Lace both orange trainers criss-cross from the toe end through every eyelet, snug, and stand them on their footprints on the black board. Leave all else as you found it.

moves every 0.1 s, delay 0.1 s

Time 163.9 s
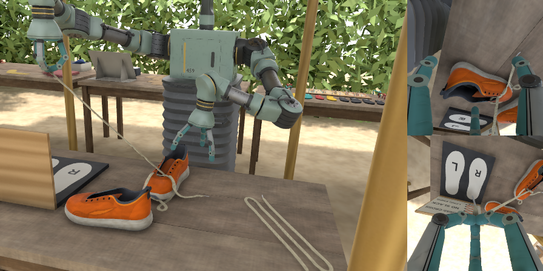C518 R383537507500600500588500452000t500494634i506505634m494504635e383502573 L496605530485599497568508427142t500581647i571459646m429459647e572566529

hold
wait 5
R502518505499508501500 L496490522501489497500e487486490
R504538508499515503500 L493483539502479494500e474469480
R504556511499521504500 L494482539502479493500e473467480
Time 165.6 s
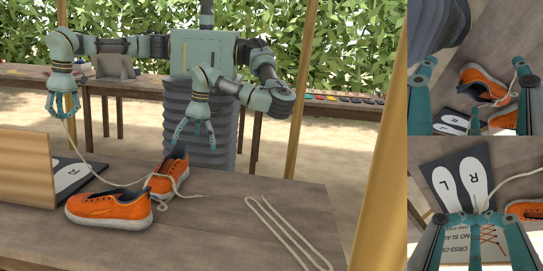C518 R388577513490599501550506414000t500494634i506505634m494504635e374523581 L495600541492600497582504443142t500581647i571459646m429459647e565557523

R551529500497523505500
R557526499497523505500
R559524499496523504500
R558524499496523504500
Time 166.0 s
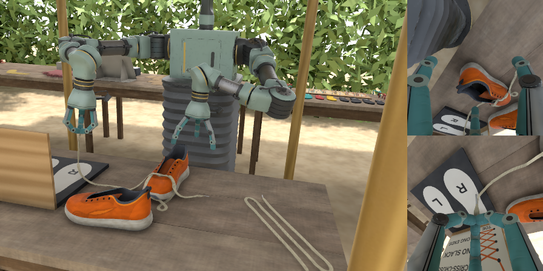C518 R403589513484599501525505403000t500494634i506505634m494504635e379526574 L495600541492600497582504443142t500581647i571459646m429459647e565557523

R558523498496523505500
R558523498495523505500
R559522497495523505500e544511467
R558522496494522504500e545510469
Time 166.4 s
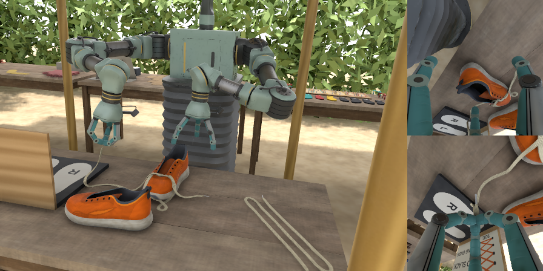C518 R422597511479598502498502400000t500494634i506505634m494504635e390527563 L495600541492600497582504443142t500581647i571459646m429459647e565557523

R559521495495522504500e551511469
R558521493494522504500
R556518493494522504500
R539512495495515503500
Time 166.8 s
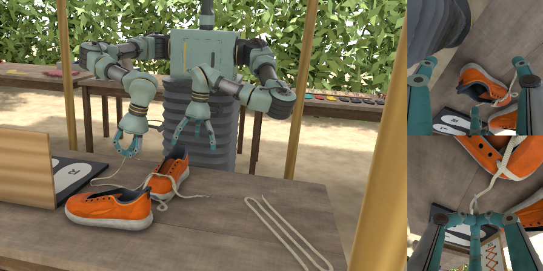C518 R442605509474597502473495404000t500494634i506505634m494504635e405530552 L495600541492600497582504443142t500581647i571459646m429459647e565557523

R521506498497508502500
hold
hold
hold
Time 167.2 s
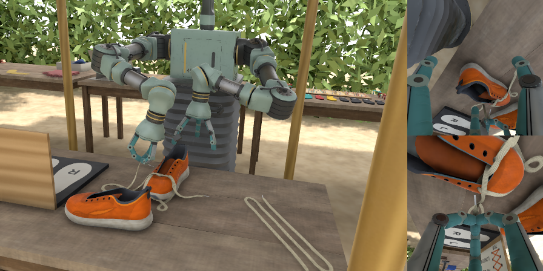C518 R452608507471596502460490409000t500494634i506505634m494504635e416531548 L495600540492600497582505443142t500581647i571459646m429459647e565557523

hold
hold
hold
hold
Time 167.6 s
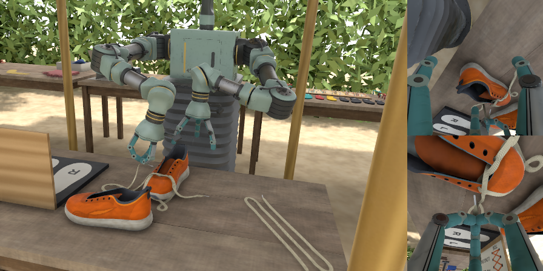C518 R451608507471596502460490409000t500494634i506505634m494504635e416531548 L495600541492600497582504443142t500581647i571459646m429459647e565557523

hold
hold
hold
R502499503502503505500
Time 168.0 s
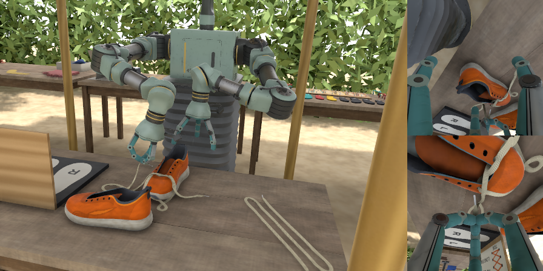C518 R451608507471596502460490409000t500494634i506505634m494504635e415531548 L495600541492600497582504443142t500581647i571459646m429459647e565557523

R504500506504505511500
R507501507505507516500
R508502507505506517500
R506502505503505512500
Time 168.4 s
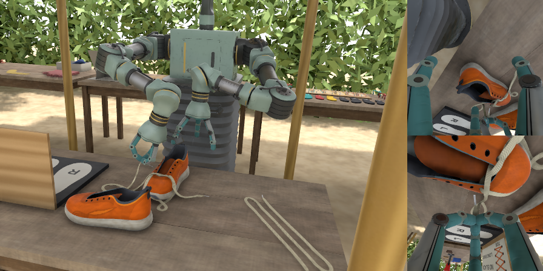C518 R452609508463593507457490410000t500494634i506505634m494504635e422530545 L495600541492600497582504443142t500581647i571459646m429459647e565557523

R503501504502502507500
hold
hold
hold
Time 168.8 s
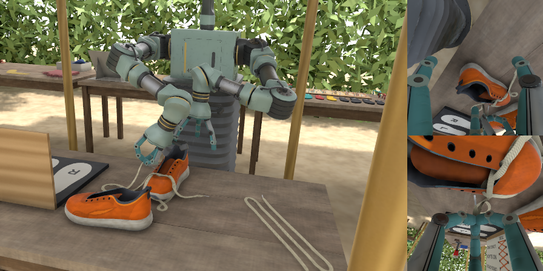C518 R454610509453587512455488412000t500494634i506505634m494504635e431529543 L495600540492600497582505443142t500581647i571459646m429459647e565557523

hold
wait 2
R501500502
hold
R502501502
